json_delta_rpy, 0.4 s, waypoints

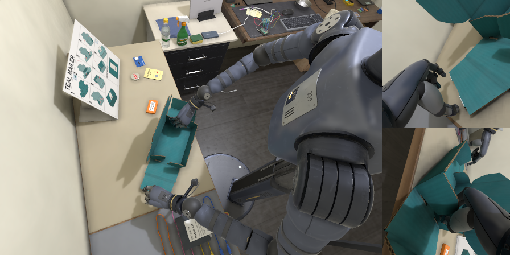R 464 -51 853, 61 13 -78, -20 98 1, 0, tips 17 43 122, 23 55 125, 6 52 125, -12 50 120, -28 50 109. L 403 320 856, 32 18 -93, -94 11 -31, 49, tips 15 -3 124, 15 -90 125, 6 -44 74, -10 -40 66, -22 -39 60. Base. Camera 313 380 1747, 6 -44 -90, -92 -38 12

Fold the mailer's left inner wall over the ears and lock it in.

{"right": {"position": {"x": 0.4, "y": -1.0, "z": -8.7}, "rotation": {"roll": -0.5, "pitch": 1.0, "yaw": 0.0}, "thumb": {"thumb_x": 3.0, "thumb_y": 31.8, "thumb_z": -18.5}, "index": {"index_x": -4.0, "index_y": -20.1, "index_z": -10.2}, "middle": {"middle_x": -0.9, "middle_y": -10.5, "middle_z": -5.2}, "ring": {"ring_x": 0.9, "ring_y": -3.2, "ring_z": -1.4}, "little": {"little_x": 0.1, "little_y": 0.0, "little_z": 0.0}}, "left": {"position": {"x": 2.5, "y": -6.8, "z": -6.5}, "rotation": {"roll": 0.0, "pitch": 0.1, "yaw": 0.0}, "thumb": {"thumb_x": 0.1, "thumb_y": 0.1, "thumb_z": 0.0}, "index": {"index_x": 0.2, "index_y": 0.1, "index_z": -0.2}, "middle": {"middle_x": 0.0, "middle_y": -0.4, "middle_z": 0.1}, "ring": {"ring_x": -0.2, "ring_y": -0.1, "ring_z": 0.4}, "little": {"little_x": 0.3, "little_y": 0.0, "little_z": 0.3}}}
